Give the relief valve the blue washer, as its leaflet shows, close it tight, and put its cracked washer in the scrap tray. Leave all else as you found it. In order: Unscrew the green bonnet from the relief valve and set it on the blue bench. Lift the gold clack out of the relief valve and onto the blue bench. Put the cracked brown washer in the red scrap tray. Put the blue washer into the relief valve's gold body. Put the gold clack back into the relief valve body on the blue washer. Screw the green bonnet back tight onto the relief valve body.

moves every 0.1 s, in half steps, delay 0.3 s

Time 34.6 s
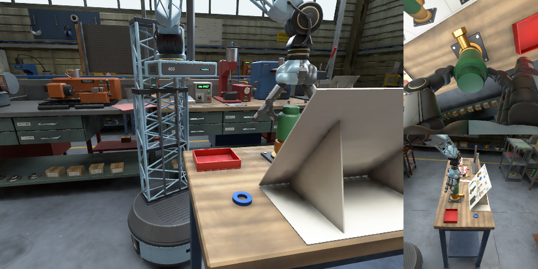C518 R572536407500600500404500529065t500455672i530606672m500543674r470602674e477402428

R500448500
R502432501e482472513
R502426501
R503436499500504500500
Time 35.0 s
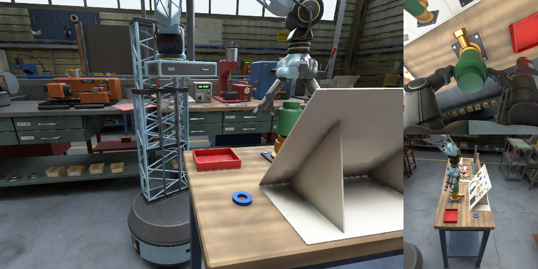C518 R571530407500600499404500529065t500455672i530606672m500543674r470602674e476399429

R512450499502508501500
R529464497502514501500
R545476497500518500500
R562486494500526500500
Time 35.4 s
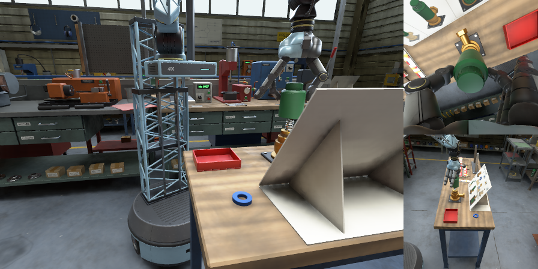C518 R572516407500600499405500531065t500455672i530606672m500543674r470602674e473392432

R574492494500532500500
R574502492498532499500
R565510493498532499500
R553524494498532499500
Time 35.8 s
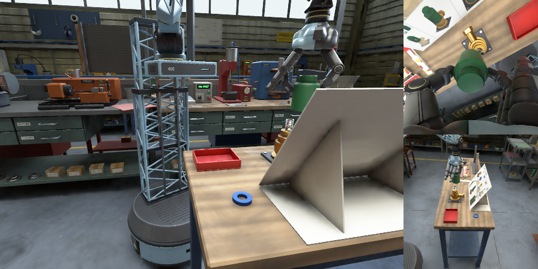C518 R583512406499600500412499547065t500455672i530606672m500543674r470602674e481392434

R546540495498534499500
R538556497499534497500
R529564497499536497500
R517572498498538499500e533540493
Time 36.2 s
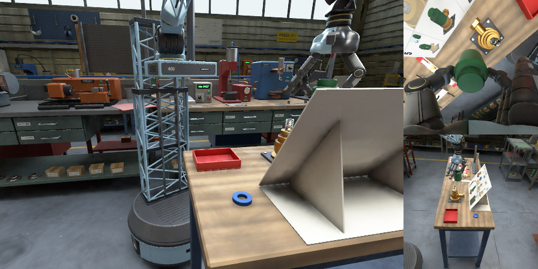C518 R596516404499600500426499567065t500455672i530606672m500543674r470602674e494397435

R514576499498536499500
R510582498500534500500
R505580498498532499500
R503572499498522499500
